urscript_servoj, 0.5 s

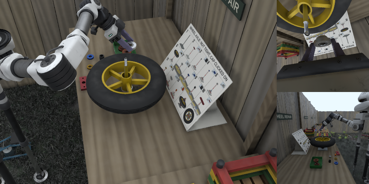R joints 53 110 -76 125 -106 88 -91, 736 60 1096, 63 -15 -76, 23 97 0, 51. Torso joints 641. Base. Camera 578 -919 1823, 14 69 -71, 98 -19 1
servoj([0.9216, 1.9234, -1.3182, 2.1839, -1.8459, 1.5420, -1.5866])
rq_move(137)
set_torso([0.641])
set_base([0.000, 0.000, 0.0000])

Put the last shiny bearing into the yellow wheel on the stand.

servoj([1.0333, 1.9208, -1.2819, 2.2724, -1.8285, 1.5681, -1.5419])
rq_move(160)
set_base([0.000, 0.000, 0.0002])
